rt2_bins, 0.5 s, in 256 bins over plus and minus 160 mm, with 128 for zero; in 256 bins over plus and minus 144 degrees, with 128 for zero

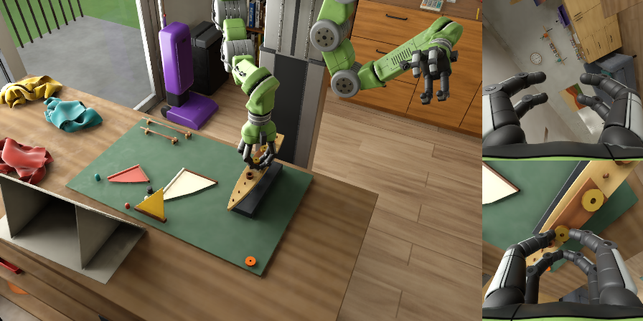R 493 122 154, 6 4 -100, -64 77 -1, 17, tips 18 -17 146, 18 16 146, -18 6 142, -18 -5 142. L 342 481 436, 100 0 -9, -8 50 -86, 46, tips 18 31 131, 18 -31 131, -18 -31 131, -18 31 131. Base. Camera 1239 441 935, -65 -32 -69, -46 89 1

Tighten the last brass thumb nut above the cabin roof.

0 130 124 128 128 128 113 250 129 126 129 128 130 129 128 130 129 128 126 130 128 128 128 128 128 128 162 128 128 128 128 128 128 128 128 128 128 128 128 128 128 128
